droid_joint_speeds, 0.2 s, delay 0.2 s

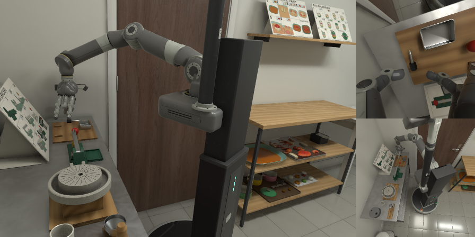R joints 1 69 36 58 -59 75 -121, 749 201 72, -1 0 -100, -69 72 0, 49, tips 0 -37 159, 30 125 157, 0 35 161, -30 125 157. Torso joints 854. Base. Camera -484 912 529, 55 -77 -32, -80 -60 8

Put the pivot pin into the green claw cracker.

[-0.03, 0.08, -0.01, -0.10, -0.01, 0.02, -0.25, 0.68, 0.000, 0.000, 0.000, 0.000, 0.000, 0.000, 0.000, 0.000, 0.000, 0.000, 0.000, 0.000, 0.002, 0.000, 0.000, 0.00]
